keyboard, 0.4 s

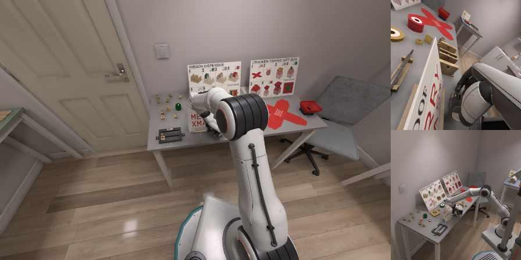R 139 705 552, 0 100 0, 97 0 -25, 5, tips 25 47 154, 26 85 156, 9 62 100, -14 57 89, -30 56 80. Base. Camera 721, 0 77 64, 100 0 0

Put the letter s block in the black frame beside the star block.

> a42 r24 s5 i3 q7 l1 x5 thumb -1 4 -1 index 0 -4 -1 middle 0 0 -5 ring 0 1 -4 little -1 2 -5
